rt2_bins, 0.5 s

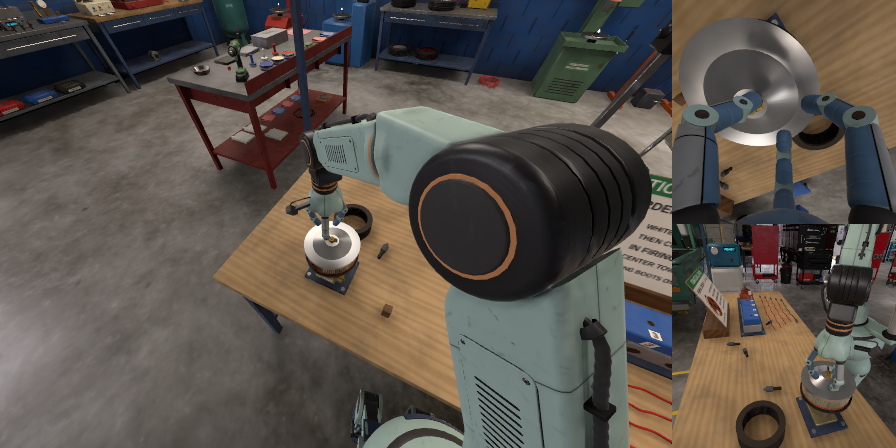R 415 364 205, 0 0 -100, 96 27 0, 44, tips 0 -34 148, 24 14 147, -24 14 146. Base. Camera 44 231 708, 60 17 -78, 27 -96 0

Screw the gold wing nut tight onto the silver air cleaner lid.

0 131 103 127 128 128 128 185 128 132 127 128 128 128 128 128 128 128 128 128
